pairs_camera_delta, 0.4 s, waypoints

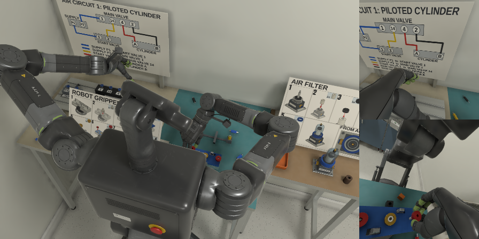R 54 119 1267, -2 64 77, -72 52 -45, 17, tips 16 30 124, 24 61 126, 7 62 126, -10 43 56, -22 42 51. L -214 -205 1319, 57 42 71, 22 75 -62, 96, tips 15 12 123, 21 -106 124, 4 -106 125, -13 -107 122, -28 -104 102. Base. Camera 1159, 0 -64 -77

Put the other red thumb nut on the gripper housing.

R: position x=+0 y=+3 z=+4 rotation rx=+0.3 ry=-0.8 rz=-1.2 grip=-15 thumb thumb_x=+0 thumb_y=+10 thumb_z=-2 index index_x=-1 index_y=-4 index_z=-1 middle middle_x=+0 middle_y=-6 middle_z=-2 ring ring_x=+0 ring_y=+0 ring_z=+0 little little_x=+1 little_y=-1 little_z=+1 | L: position x=+1 y=+0 z=+0 rotation rx=+0.1 ry=+0.0 rz=+0.1 | base forward=+0 left=+0 turn_left=+0.0
